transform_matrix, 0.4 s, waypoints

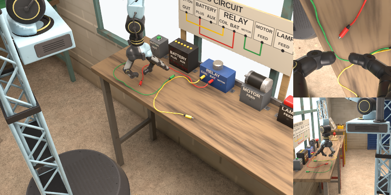R 462 -66 79, -1 -3 -100, 100 -10 -1, 23, tips 0 -24 158, 30 122 159, 0 22 160, -30 125 157. Base. Camera -112 -1284 1114, 33 68 -66, 87 -49 -7
matrix: 0.097 0.995 -0.013 0.462 0.995 -0.097 -0.029 -0.066 -0.030 -0.010 -1.000 0.079; gripper: 0.023; thumb: 0.000 -0.024 0.158; index: 0.030 0.122 0.159; middle: 0.000 0.022 0.160; ring: -0.030 0.125 0.157
base: 0.000 0.000 0.000

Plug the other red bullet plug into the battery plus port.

matrix: 0.475 0.880 0.001 0.464 0.879 -0.475 -0.031 -0.040 -0.027 0.015 -1.000 0.055; index: 0.030 0.125 0.156
base: 0.000 0.000 0.001
